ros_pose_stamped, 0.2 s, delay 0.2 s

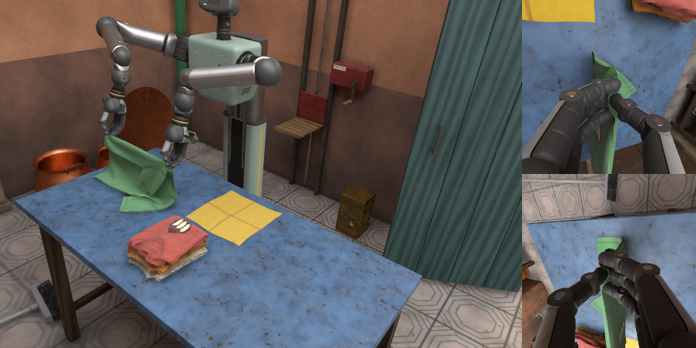R 553 -173 982, 34 1 -94, -94 1 -34, 0, tips 0 -11 145, 23 -3 145, 0 6 149, -23 -2 145. L 557 217 984, 34 0 -94, 94 -1 34, 1, tips 0 10 145, 23 5 144, 0 -9 148, -23 0 145. Base. Camera 1437 1307 1716, -70 -53 -48, -63 77 6
right_pose: {position: {x: 0.5534, y: -0.1729, z: 0.9819}, orientation: {x: -0.693, y: 0.699, z: -0.120, w: 0.126}}
right_gripper: {position: 0.0000}
right_thumb: {thumb_x: 0.0000, thumb_y: -0.0106, thumb_z: 0.1453}
right_index: {index_x: 0.0230, index_y: -0.0030, index_z: 0.1446}
right_middle: {middle_x: 0.0000, middle_y: 0.0063, middle_z: 0.1489}
right_ring: {ring_x: -0.0230, ring_y: -0.0016, ring_z: 0.1450}
left_pose: {position: {x: 0.5574, y: 0.2170, z: 0.9838}, orientation: {x: 0.699, y: 0.694, z: 0.123, w: 0.121}}
left_gripper: {position: 0.0006}
left_thumb: {thumb_x: 0.0000, thumb_y: 0.0096, thumb_z: 0.1446}
left_index: {index_x: 0.0230, index_y: 0.0047, index_z: 0.1439}
left_middle: {middle_x: 0.0000, middle_y: -0.0087, middle_z: 0.1480}
left_ring: {ring_x: -0.0230, ring_y: -0.0001, ring_z: 0.1454}
base: {forward: 0.0000, left: 0.0000, turn_left: 0.000}

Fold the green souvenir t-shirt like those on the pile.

right_pose: {position: {x: 0.5437, y: -0.1734, z: 0.9739}, orientation: {x: -0.694, y: 0.700, z: -0.117, w: 0.123}}
right_thumb: {thumb_x: 0.0000, thumb_y: 0.0012, thumb_z: 0.1399}
right_index: {index_x: 0.0230, index_y: -0.0034, index_z: 0.1443}
right_middle: {middle_x: 0.0000, middle_y: -0.0058, middle_z: 0.1441}
right_ring: {ring_x: -0.0230, ring_y: -0.0018, ring_z: 0.1450}
left_pose: {position: {x: 0.5485, y: 0.2171, z: 0.9766}, orientation: {x: 0.700, y: 0.695, z: 0.119, w: 0.118}}
left_gripper: {position: 0.0000}
left_thumb: {thumb_x: 0.0000, thumb_y: -0.0008, thumb_z: 0.1394}
left_index: {index_x: 0.0230, index_y: 0.0044, index_z: 0.1442}
left_middle: {middle_x: 0.0000, middle_y: 0.0012, middle_z: 0.1437}
left_ring: {ring_x: -0.0230, ring_y: 0.0034, ring_z: 0.1437}
